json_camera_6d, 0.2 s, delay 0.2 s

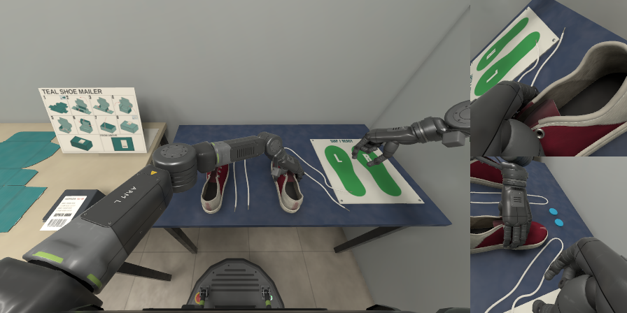R 428 9 524, -12 74 66, -71 -53 47, 17, tips 15 24 124, 15 70 126, 6 43 74, -10 40 66, -21 39 60. L 217 97 666, 0 65 76, -100 -3 3, 72, tips 16 -3 125, 21 -88 125, 4 -91 125, -12 -94 122, -27 -93 108. Base. Head 0 46. Camera 603, 0 -66 -75
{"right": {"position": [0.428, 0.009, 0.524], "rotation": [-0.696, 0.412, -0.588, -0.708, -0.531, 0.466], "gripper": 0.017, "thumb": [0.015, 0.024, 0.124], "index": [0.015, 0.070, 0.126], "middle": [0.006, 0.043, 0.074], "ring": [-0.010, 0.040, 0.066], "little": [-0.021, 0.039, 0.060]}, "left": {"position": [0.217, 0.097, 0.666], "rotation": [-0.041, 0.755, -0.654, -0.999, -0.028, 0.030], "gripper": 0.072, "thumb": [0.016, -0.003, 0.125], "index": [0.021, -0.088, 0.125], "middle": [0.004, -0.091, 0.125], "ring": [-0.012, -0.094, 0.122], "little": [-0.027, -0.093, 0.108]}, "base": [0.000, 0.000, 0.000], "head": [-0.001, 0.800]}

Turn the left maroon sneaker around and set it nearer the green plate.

{"right": {"position": [0.428, 0.009, 0.524], "rotation": [-0.696, 0.412, -0.588, -0.708, -0.531, 0.466], "gripper": 0.017, "thumb": [0.015, 0.025, 0.125], "index": [0.016, 0.069, 0.126], "middle": [0.006, 0.043, 0.074], "ring": [-0.010, 0.040, 0.066], "little": [-0.022, 0.039, 0.060]}, "left": {"position": [0.216, 0.098, 0.666], "rotation": [-0.041, 0.755, -0.655, -0.999, -0.030, 0.027], "gripper": 0.073, "thumb": [0.016, -0.001, 0.125], "index": [0.021, -0.089, 0.125], "middle": [0.004, -0.093, 0.125], "ring": [-0.013, -0.095, 0.122], "little": [-0.027, -0.094, 0.108]}, "base": [0.000, 0.000, 0.000], "head": [-0.001, 0.800]}
